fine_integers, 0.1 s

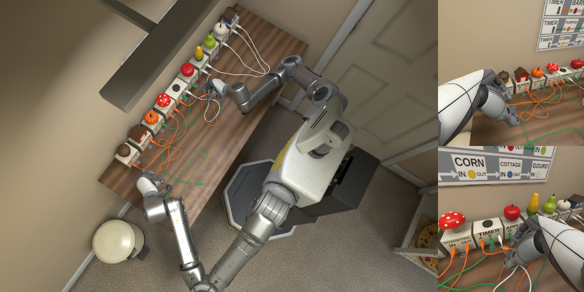R 577 -124 111, 32 41 -85, 79 -62 -1, 0, tips 18 41 121, 20 61 123, 7 49 67, -12 46 60. L 520 337 202, 0 -54 -84, -100 0 0, 5, tips 17 -36 122, 18 -66 124, 7 -47 80, -11 -44 72. Base. Camera 220 455 1513, 11 -27 -96, -84 -54 6
57696,-12420,11130,-25319,-12255,-7030,0,1810,4067,12149,1977,6089,12264,725,4928,6712,-1153,4639,6002,51971,33699,20189,18994,-18904,5602,476,1724,-3568,12197,1824,-6644,12399,666,-4685,7967,-1074,-4373,7155,0,0,0

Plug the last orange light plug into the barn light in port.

58755,-11540,10963,-26756,-10121,-7269,0,2104,6166,11127,2308,4130,11093,727,4930,6706,-1154,4595,6055,51977,33689,20190,18995,-18913,5605,439,1756,-3560,12195,1851,-6572,12386,652,-4711,8006,-1074,-4370,7125,3,3,-1
